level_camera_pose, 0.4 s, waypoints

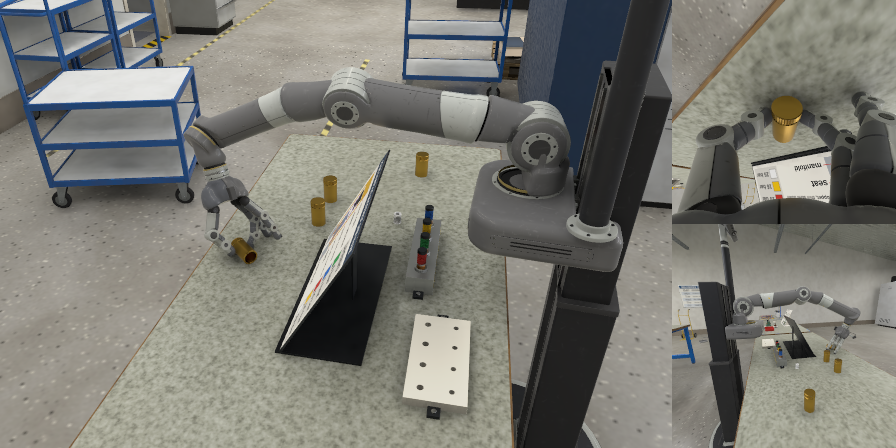R -260 824 1212, 24 92 -31, 80 0 60, 33, tips 0 -27 175, 30 96 176, 0 30 178, -30 94 177. Base. Camera 854, -1 54 84, 100 2 0
R435706553524592469580500560033t500500500i500500500m500500500r500500500 B500500500

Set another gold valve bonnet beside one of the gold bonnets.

R435702553523592468580500560018t500514495i500499501m500479493
